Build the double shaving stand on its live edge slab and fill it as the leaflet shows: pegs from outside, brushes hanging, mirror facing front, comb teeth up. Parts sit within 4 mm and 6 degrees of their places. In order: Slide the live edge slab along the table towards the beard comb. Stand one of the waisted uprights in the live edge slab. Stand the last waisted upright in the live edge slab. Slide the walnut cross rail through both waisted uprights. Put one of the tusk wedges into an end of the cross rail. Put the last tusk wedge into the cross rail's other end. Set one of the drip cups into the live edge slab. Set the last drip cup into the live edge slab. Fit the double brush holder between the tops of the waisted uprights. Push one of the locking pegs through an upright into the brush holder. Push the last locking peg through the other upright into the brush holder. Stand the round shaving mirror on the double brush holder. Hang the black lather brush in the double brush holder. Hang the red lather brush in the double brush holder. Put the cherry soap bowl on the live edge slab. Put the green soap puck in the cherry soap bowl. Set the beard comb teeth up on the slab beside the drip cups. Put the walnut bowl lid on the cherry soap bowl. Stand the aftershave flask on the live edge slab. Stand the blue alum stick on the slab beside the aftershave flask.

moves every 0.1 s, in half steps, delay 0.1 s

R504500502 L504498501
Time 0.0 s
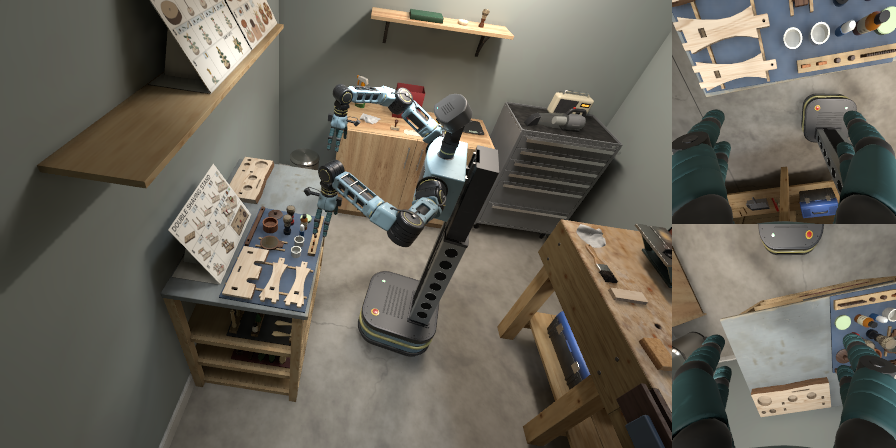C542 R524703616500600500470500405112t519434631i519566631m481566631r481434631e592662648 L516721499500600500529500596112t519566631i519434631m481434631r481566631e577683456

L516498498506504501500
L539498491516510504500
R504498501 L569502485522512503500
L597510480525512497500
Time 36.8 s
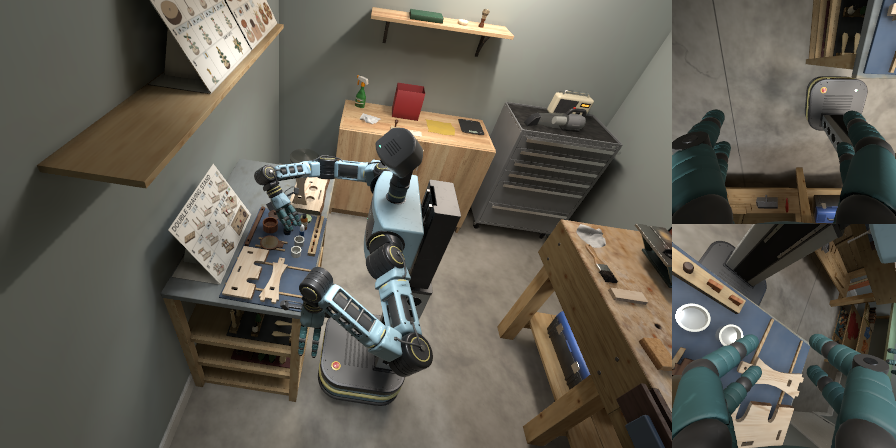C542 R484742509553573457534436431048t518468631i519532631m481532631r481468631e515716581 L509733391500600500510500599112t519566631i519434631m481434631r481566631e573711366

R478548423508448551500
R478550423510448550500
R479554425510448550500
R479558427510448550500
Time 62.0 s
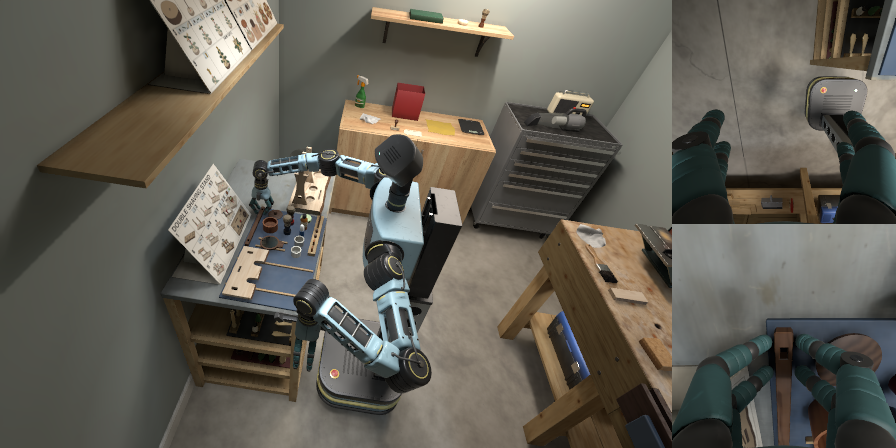C542 R442781576500600495599500488022t518481631i519519631m481519631r481481631e517708579 L507733381500600500511500599112t519566631i519434631m481434631r481566631e571711355

hold
Rt500505500i500495500m500495500r500505500
Rt501500500i500501500m500498500
R502500500t500509496i500485494m500485494r500515494
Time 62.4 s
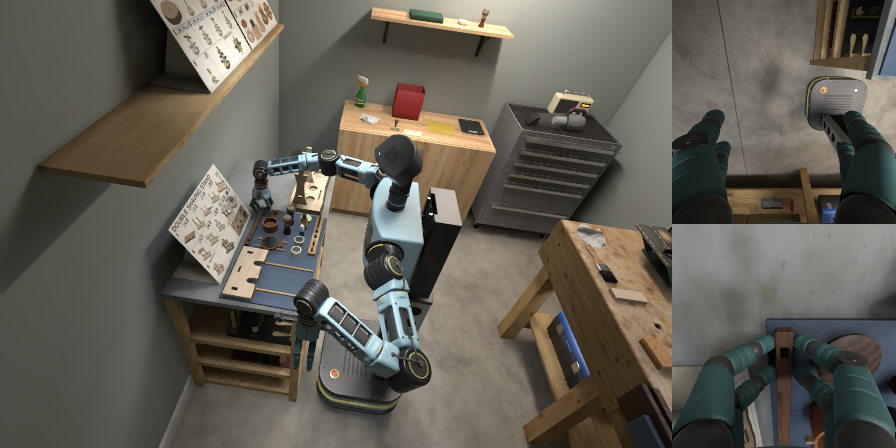C542 R442781576499600496599500488015t518485631i519516631m481516631r481484631e517708579 L507733381500600500511500599112t519566631i519434631m481434631r481566631e571711355

Rt500519491i500471485m500472485r500528485
R502498500t500524487i500464477m500465477r500535477
R502486500i500465478m500465478
R502472500i500465477m500465477r500535477
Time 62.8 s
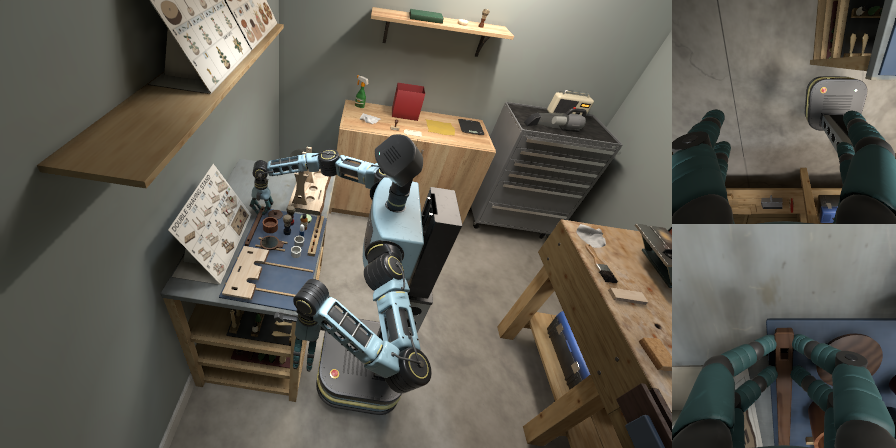C542 R442780576500600496599500488011t518487630i519514630m481514631r481486630e517708579 L507733381501600500511500599112t519566631i519434631m481434631r481566631e571711355

R502464500t500523487i500464476m500464476e499478504
R504466501r500536476
R504478501
hold
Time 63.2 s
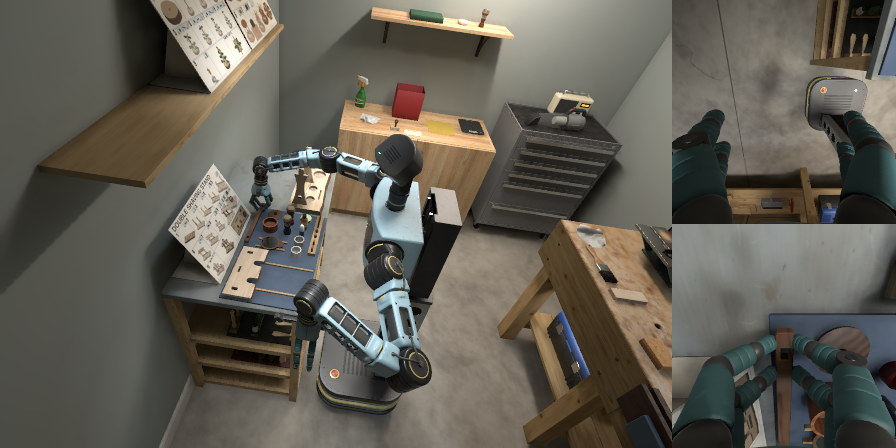C542 R442775576499600496599500488011t519487630i519514630m481514631r481486630e518705580 L507733381500600500511500599112t519566631i519434631m481434631r481566631e571711355

R502496500
hold
hold
B500499500
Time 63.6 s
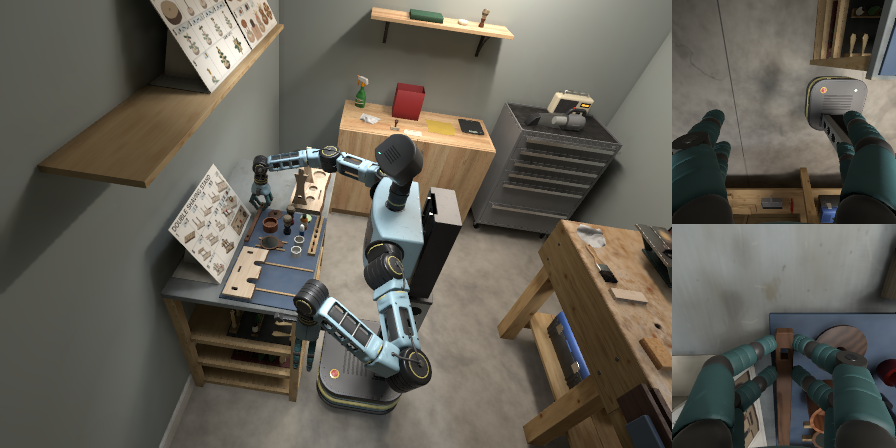C542 R442775576499600496599500488011t518487630i519514630m481514631r481486630e518704580 L507733381501600500511500599112t519566631i519434631m481434631r481566631e571711355

B500493500
B500482500
B500469501
B499457501
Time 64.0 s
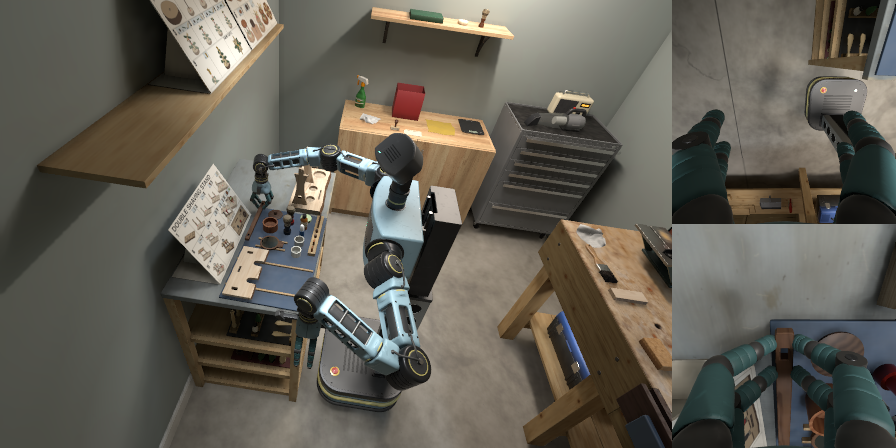C542 R443774582500600496599500488011t518487630i519514630m481514631r481486630e518704587 L508733387501600501511499599112t519566631i519434631m481434631r481566631e571710362

B499447501
B500441501
B500438502
B499438502
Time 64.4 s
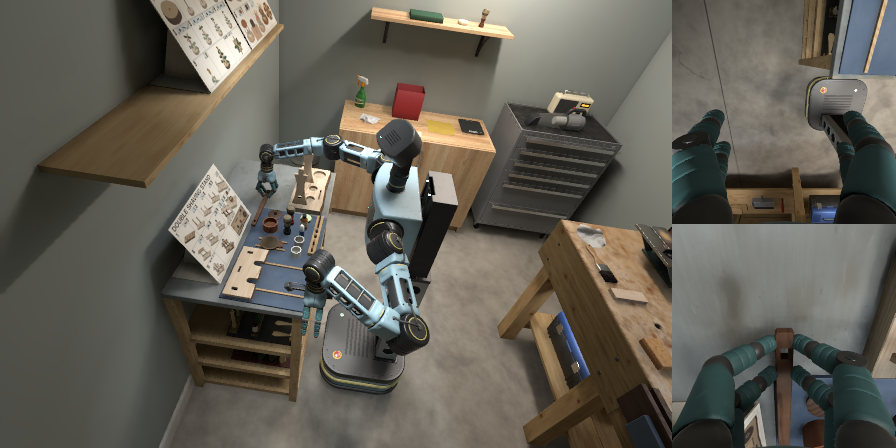C542 R445775608499600496599500488011t518487630i519514630m481514631r481486630e521704612 L511733413500600500511500599112t519566631i519434631m481434631r481566631e575711387

B499441501
B500447501
B500455501
B500466501
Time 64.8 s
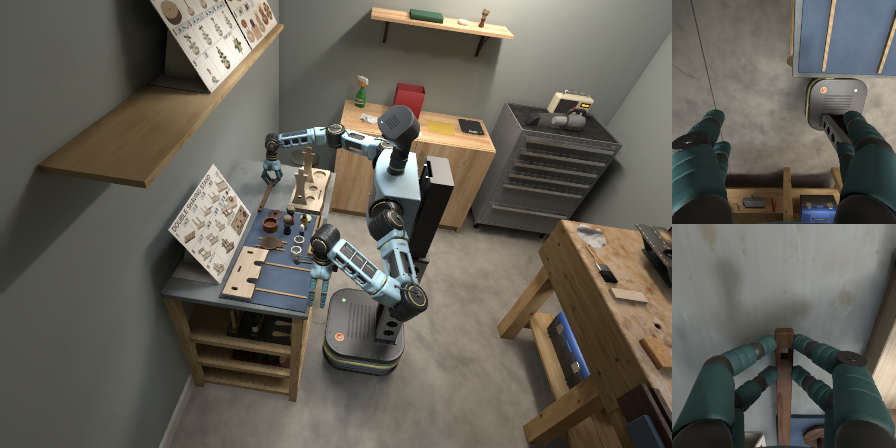C542 R448775629499600495599500489011t518487630i519514630m481514631r481486630e523704630 L514733434500600500510500599112t519566631i519434631m481434631r481566631e578711406

B500478500
hold
hold
hold
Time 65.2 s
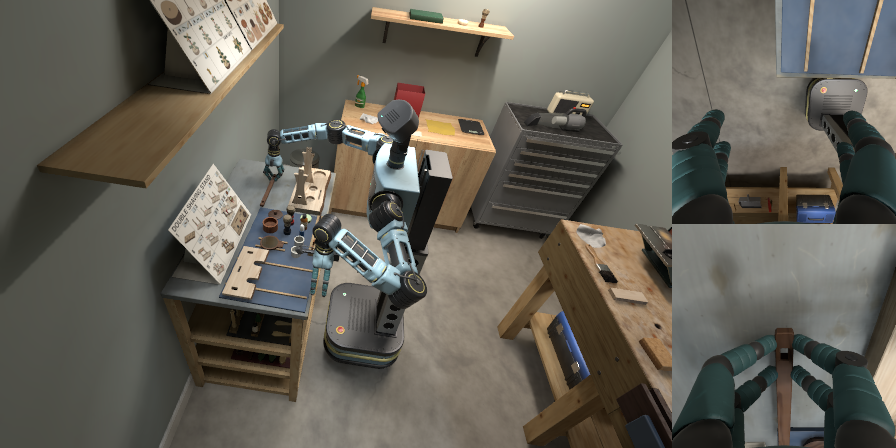C542 R448775637500600495599500489011t518487630i519514630m481514631r481486630e524704640 L515733442500600500510500599112t519566631i519434631m481434631r481566631e579711416

hold
hold
Rt500523488i500463475m500463475
hold
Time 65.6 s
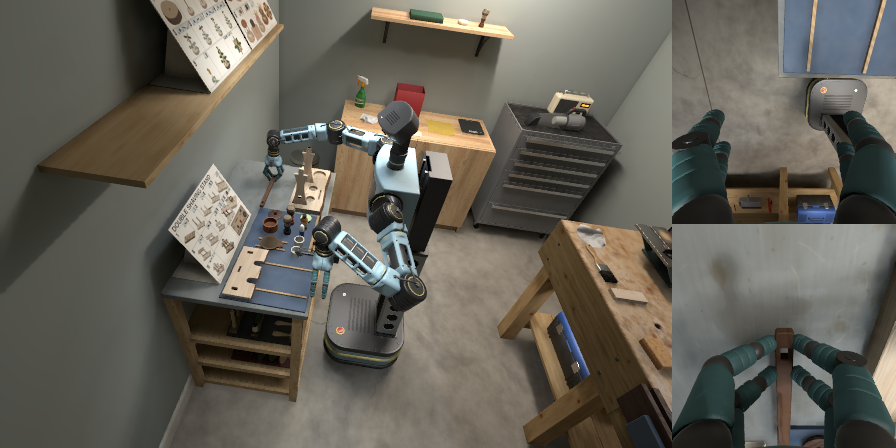C542 R448775636500600496599500489011t518487630i519514630m481514631r481486630e524704640 L515733441500600500510500599112t519566631i519434631m481434631r481566631e579711416

hold
hold
R498476516
R493454535
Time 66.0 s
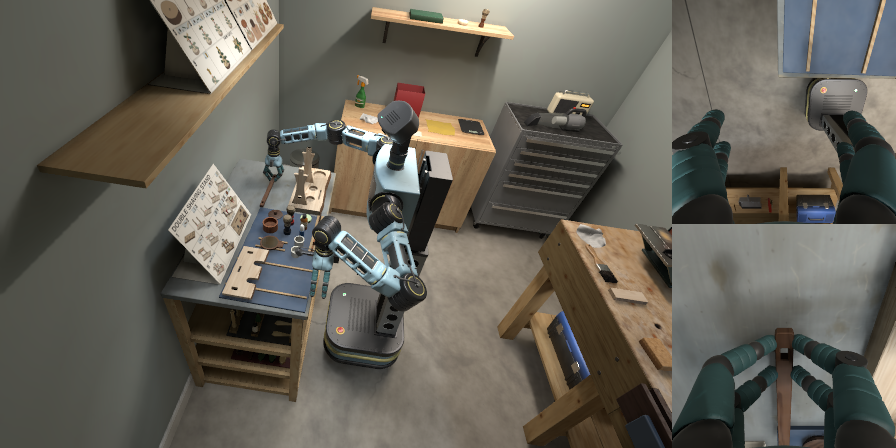C542 R448774636500600496599500489011t518487630i519514630m481514631r481486630e524704640 L515733441500600500510500599112t519566631i519434631m481434631r481566631e579711416

R498432566
R507426590
R524432612
R539444622
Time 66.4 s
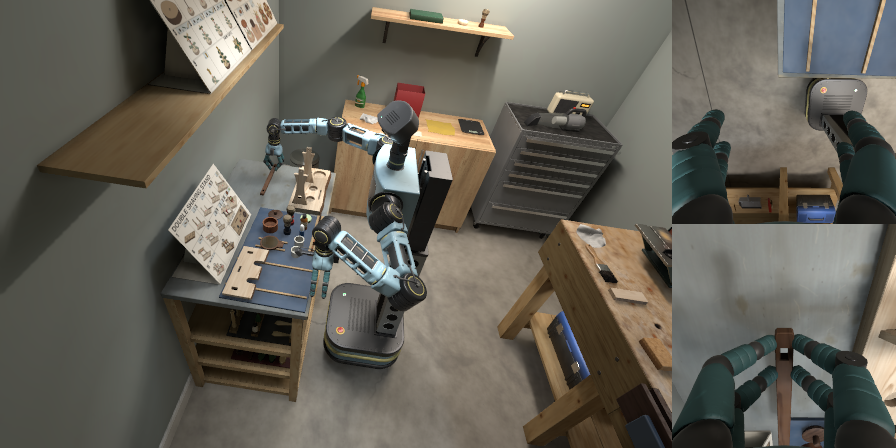C542 R449762651499600495599500489011t518487630i519514630m481514631r481486630e525699641 L515733441500600500510500599112t519566631i519434631m481434631r481566631e579711416

R552458628
R562472629
R571484626
R577492623500500500500
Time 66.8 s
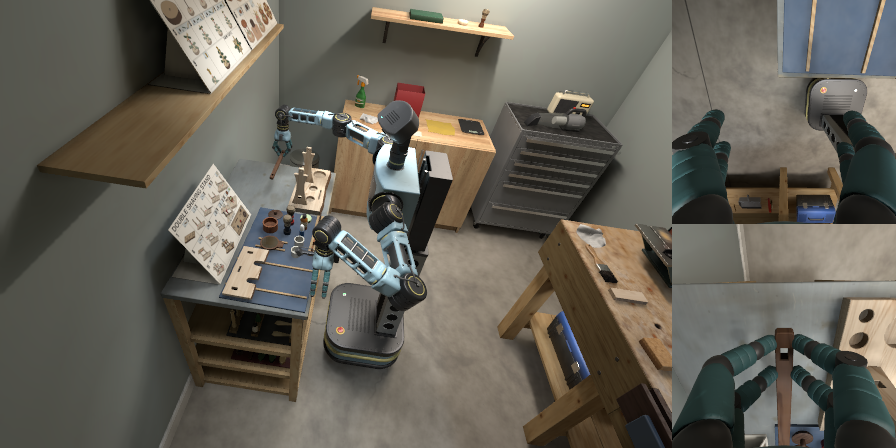C542 R459756673499600495599500489011t518487630i519514630m481514631r481486630e531697649 L515733441500600500510500599112t519566631i519434631m481434631r481566631e579711416

R584502616
R593510611
R602520600t500522489r501536476
R610526589
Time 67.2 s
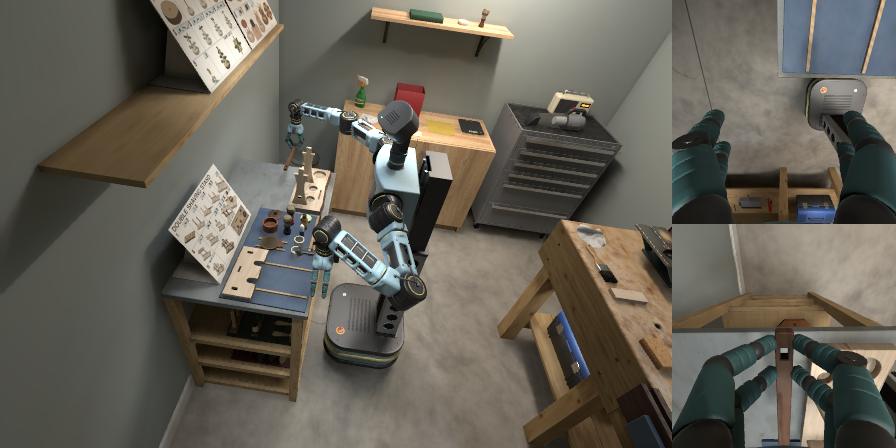C542 R472757691499600495599500489011t518487630i519514630m481514631r481486630e538698655 L515733441500600500510500599112t519566631i519434631m481434631r481566631e579711416

R613536565
R612542541
R595540512
R573530495
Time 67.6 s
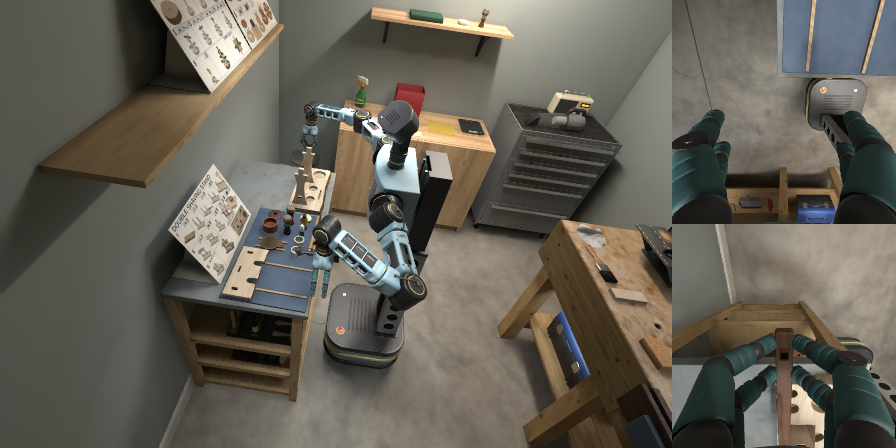C542 R494765702499600496599500489011t518487630i519514630m481514631r481486630e560700666 L515733442500600500510500599112t519566631i519434631m481434631r481566631e579711416

R542518489
R519506492498500500500
hold
hold
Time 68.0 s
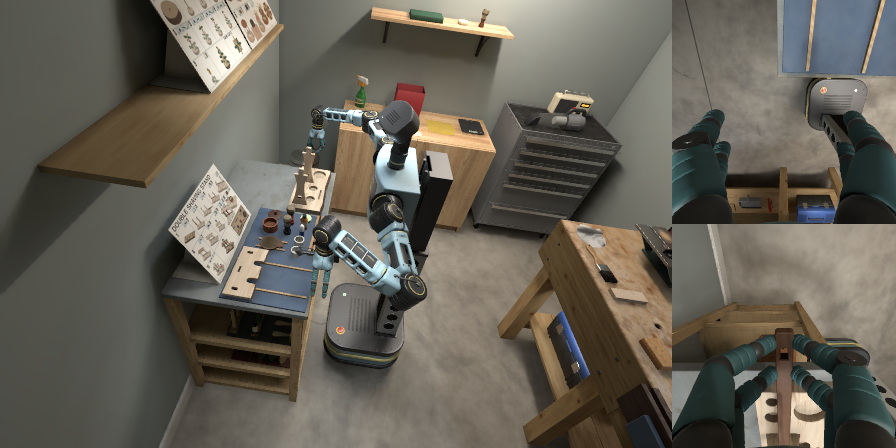C542 R499767701499600495599500489011t518487630i519514630m481514631r481486630e566700667 L515733442501600500510500599112t519566631i519434631m481434631r481566631e579710416

hold
hold
R499498494
R497500492
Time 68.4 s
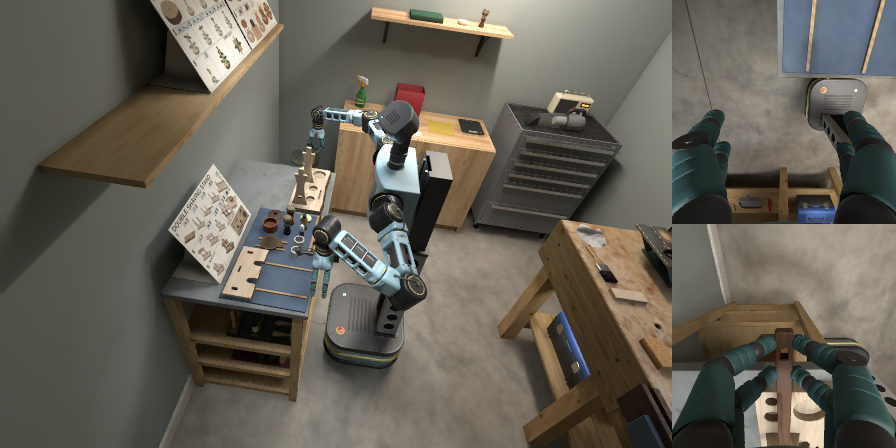C542 R499767701499600495599500489011t518487630i519514630m481514631r481486630e566700667 L515733442500600500510500599112t519566631i519434631m481434631r481566631e579710416

R496500487
R498500486
R500498486
R502498486
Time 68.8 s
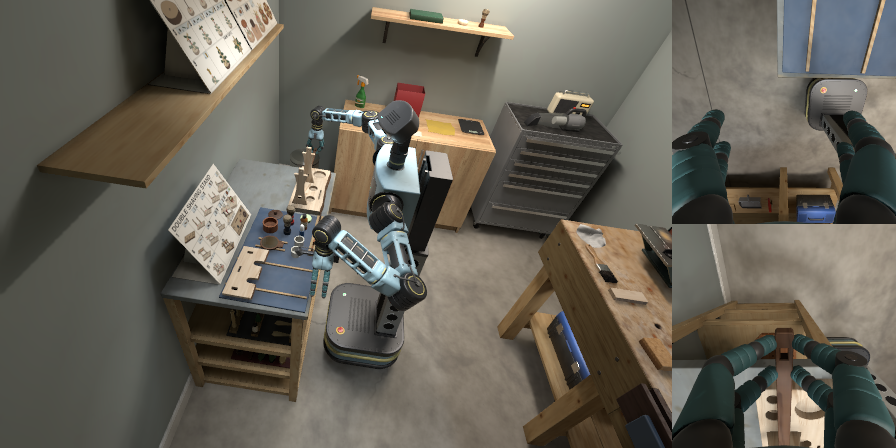C542 R498767699499600495599500489011t519487630i519514630m481514631r481486630e566700667 L515733442500600500510500599112t519566631i519434631m481434631r481566631e579710416

R502498484
R502498500
hold
hold
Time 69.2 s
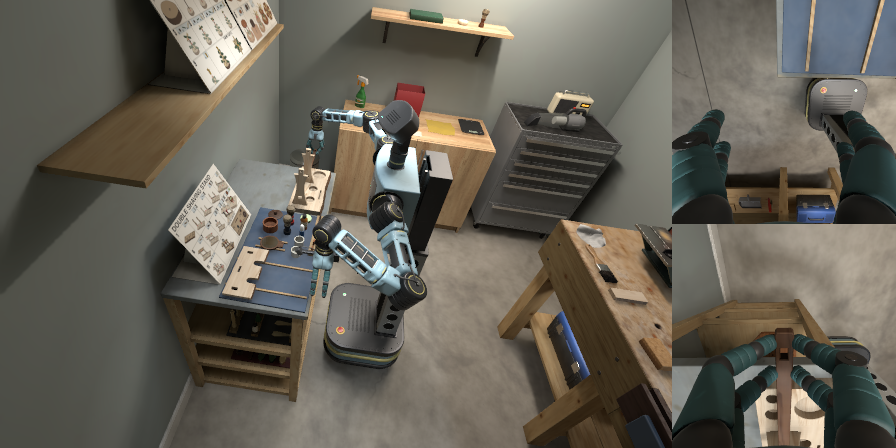C542 R498767698499600495599500489011t519487630i519514630m481514631r481486630e567700667 L515733442500600500510500599112t519566631i519434631m481434631r481566631e579710416

hold
hold
hold
Ri501463475m501463474r501536476
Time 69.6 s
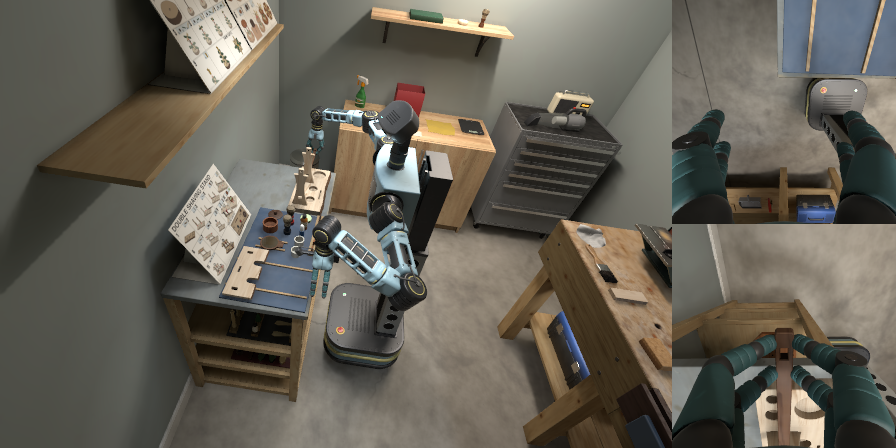C542 R498767699499600495599500489011t519487630i519514630m481514631r481486630e566700667 L515733442500600500510500599112t519566631i519434631m481434631r481566631e579710416

hold
hold
R501498506
R502498512
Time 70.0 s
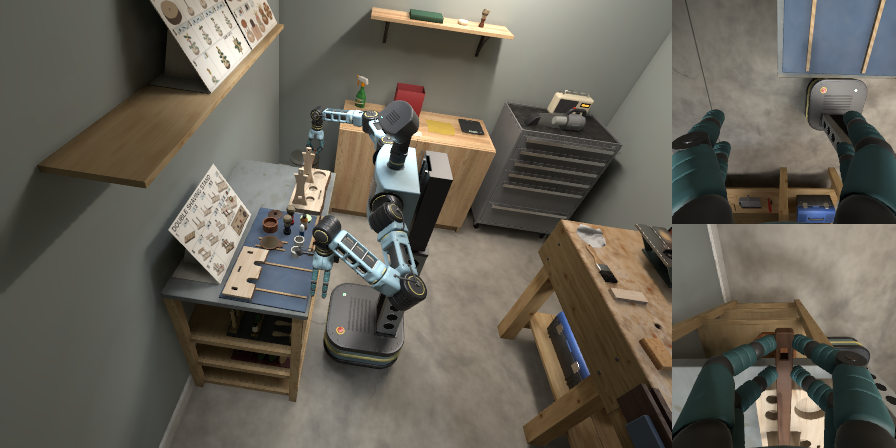C542 R498767699499600495599500489011t519487630i519514630m481514630r481486630e566700667 L515733442500600500510500599112t519566631i519434631m481434631r481566631e579710416

R502498512
R503498506
hold
hold
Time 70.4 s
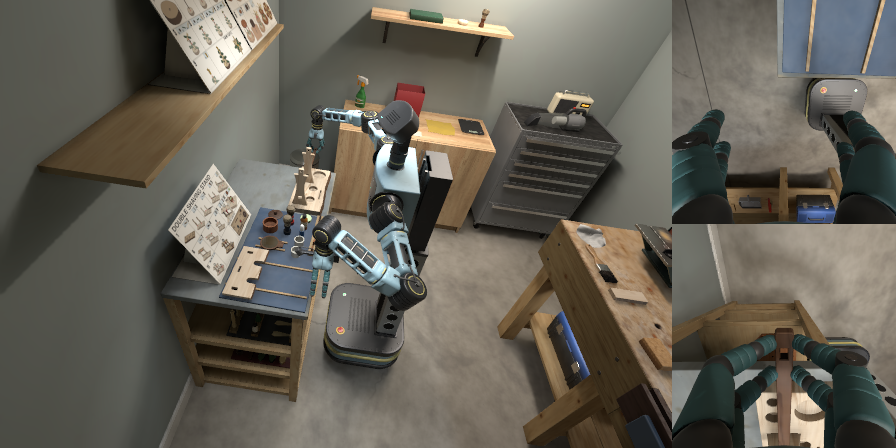C542 R499767701499600495599500489011t519487630i519514630m481514630r481486630e565700667 L515733442500600500510500599112t519566631i519434631m481434631r481566631e579710416

hold
R501498496
R501500492
R500500488500500502500
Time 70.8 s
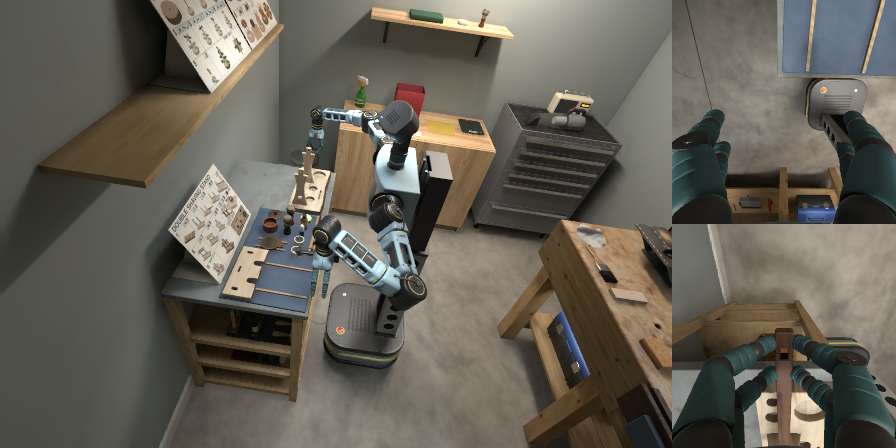C542 R499767700499600495599500489011t519487630i519514630m481514630r481486630e565700667 L515733442500600500510500599112t519566631i519434631m481434631r481566631e579710416

R500500486
R500498486t499521490i501463475m501463474r501536476
R500498486i501463474m501463474r501536476
R500498486
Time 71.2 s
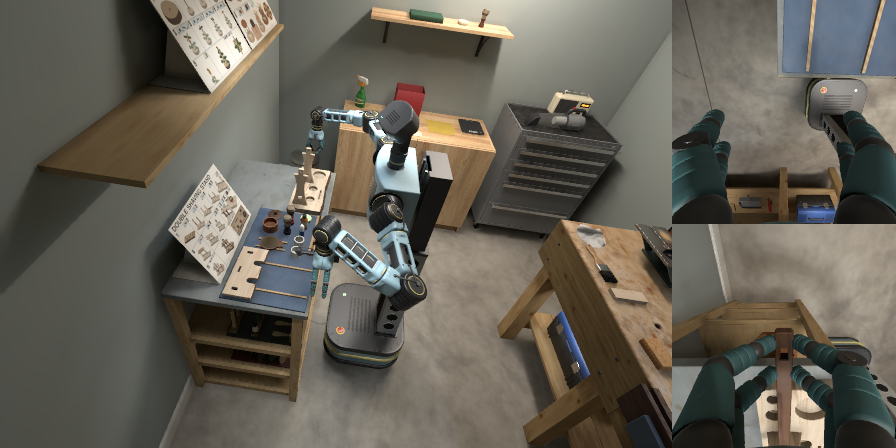C542 R498768698499600495599501489011t518487630i519514630m481514630r481486630e567700667 L515733442500600500510500599112t519566631i519434631m481434631r481566631e579710416

R500498484
R502498502i501464475m501463474r501536476
hold
hold
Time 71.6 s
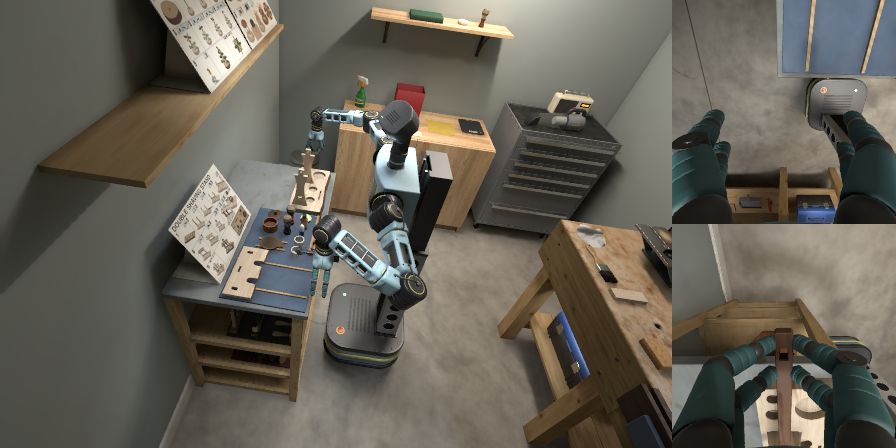C542 R498768698499600495599501489011t518486630i519514630m481514630r481486630e567700667 L515733442500600500510500599112t519566631i519434631m481434631r481566631e579710416

hold
hold
hold
R502498498
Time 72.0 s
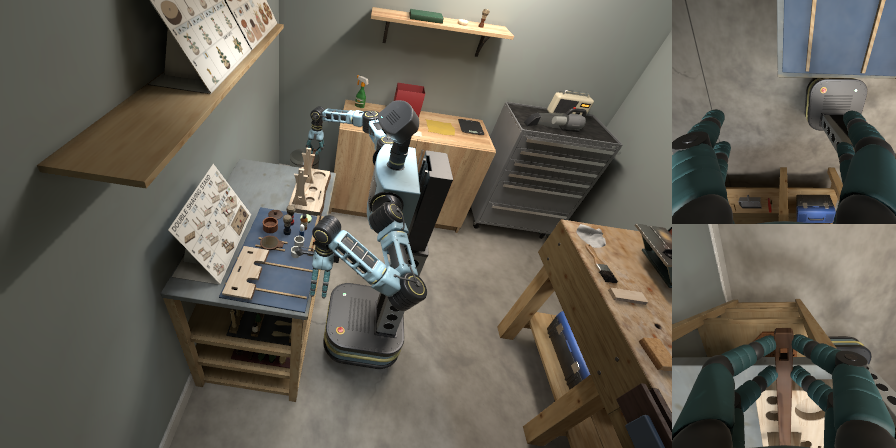C542 R498768698499600495599501489011t518486630i519514630m481514630r481486630e567700667 L515733442500600500510500599112t519566631i519434631m481434631r481566631e579710416

hold
hold
R503498506
R502498512
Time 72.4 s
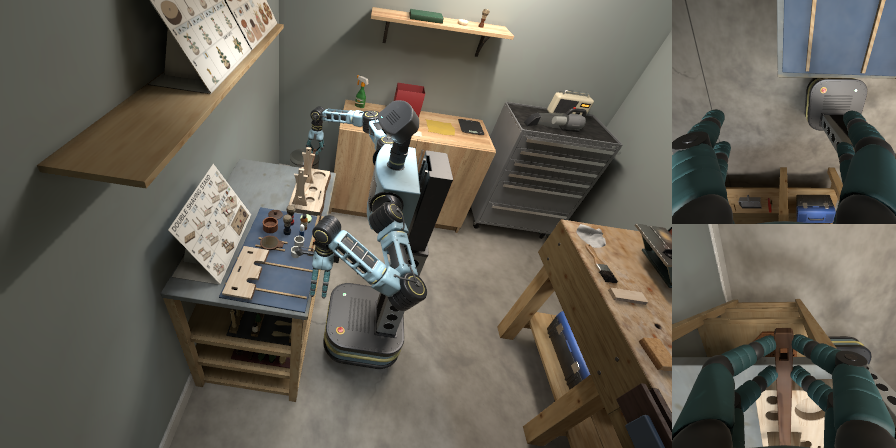C542 R498768698499600495599501489011t518486630i519514630m481514630r481486630e567700667 L515733442500600500510500599112t519566631i519434631m481434631r481566631e579710416

R503498510
hold
hold
hold
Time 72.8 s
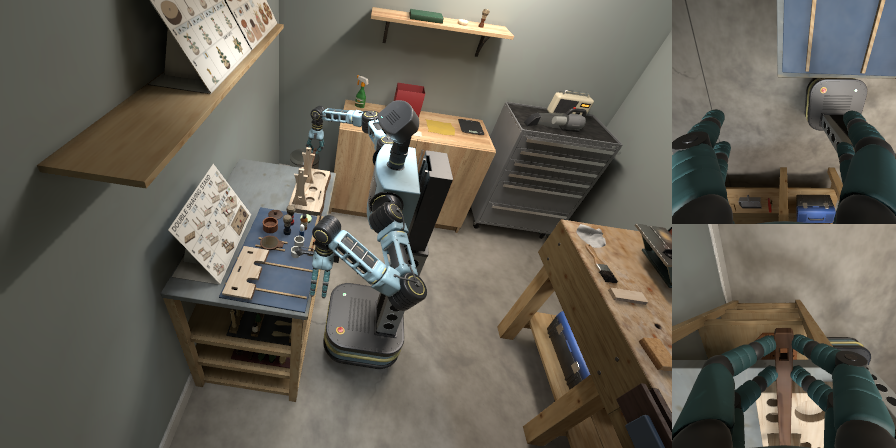C542 R498768700499600495599501489011t518486630i519514630m481514630r481486630e566700667 L515733442500600500510500599112t519566631i519434631m481434631r481566631e579710416

R502498496
R501496494
R499494490
R498494488
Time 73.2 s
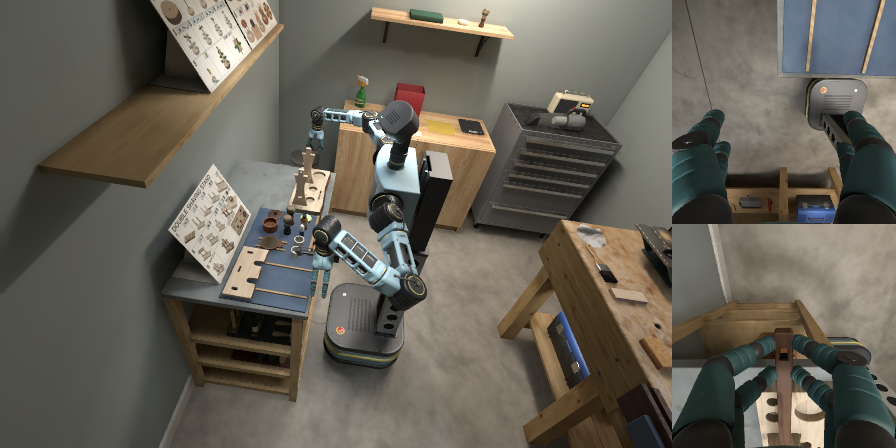C542 R498767699499600495599501489011t518486630i519514630m481514630r481486630e566700667 L515733442500600500510500599112t519566631i519434631m481434631r481566631e579710416

R500496486
R500498486
R502498484
R502498486
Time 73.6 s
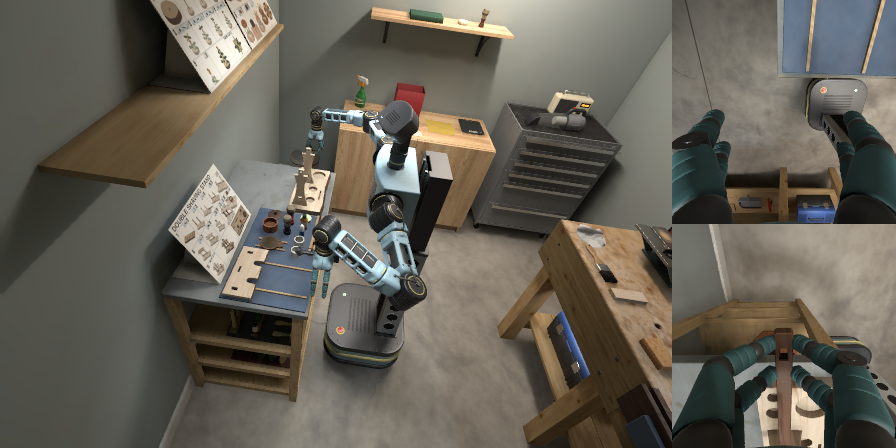C542 R498767697499600495599501489011t518486630i519514630m481514630r481486630e567700667 L515733442500600500510500599112t519566631i519434631m481434631r481566631e579710416

R502498486
R500498486
R500498488
R501498492
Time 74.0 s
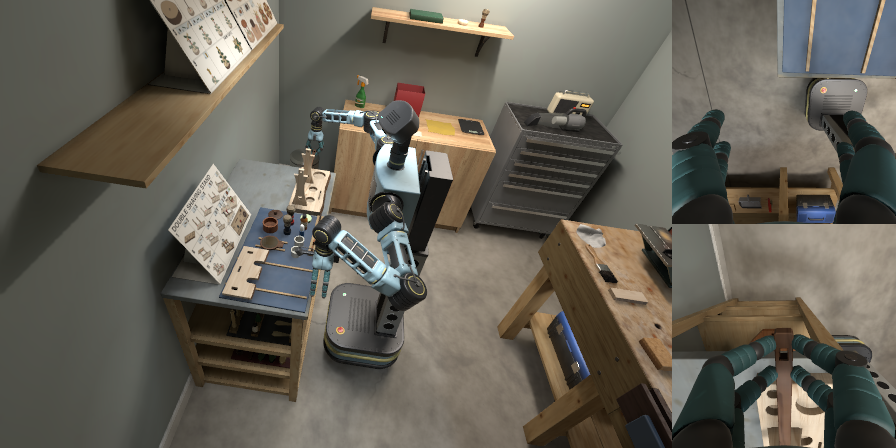C542 R497767694499600495599501489011t518486630i519514630m481514630r481486630e568700668 L515733442500600500510500599112t519566631i519434631m481434631r481566631e579710416

hold
hold
R502498496
R500500486
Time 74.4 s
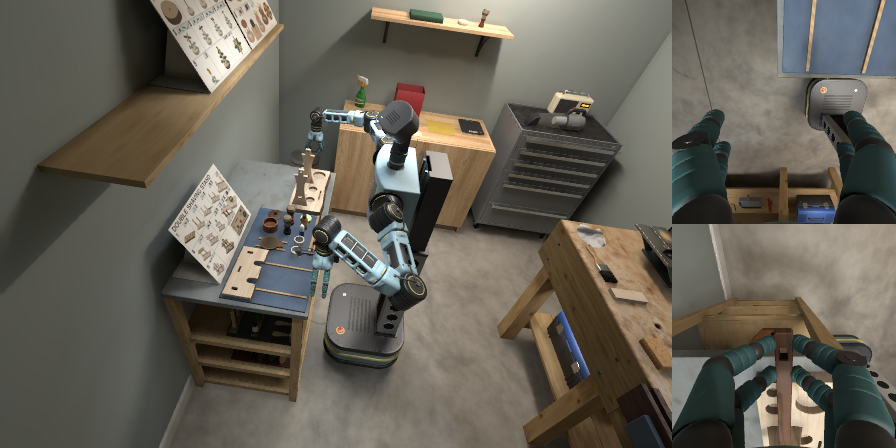C542 R497767694499600495599501489011t518486630i519514630m481514630r481486630e568700668 L515733442500600500510500599112t519566631i519434631m481434631r481566631e579710416

R500500472
R497500457498500500500
R497498447
R495498441
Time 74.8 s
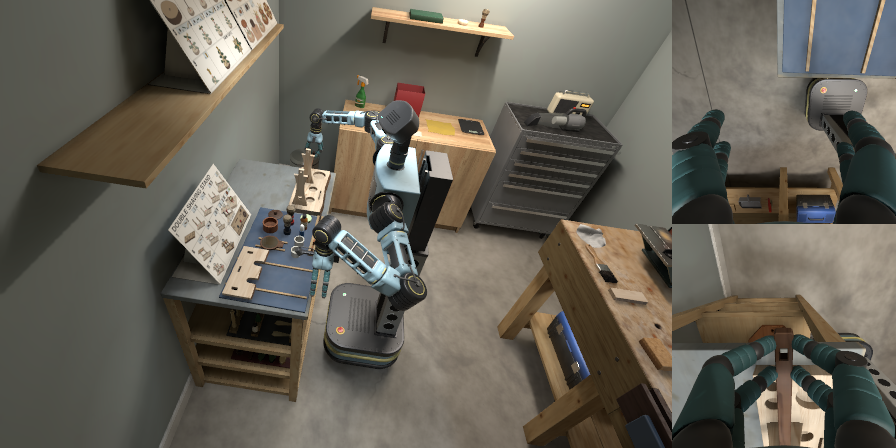C542 R497767689499600495599501489011t518486630i519514630m481514630r481486630e569700668 L515733442500600500510500599112t519566631i519434631m481434631r481566631e579710416

R496498437
R496498435
R496498435
R496498435
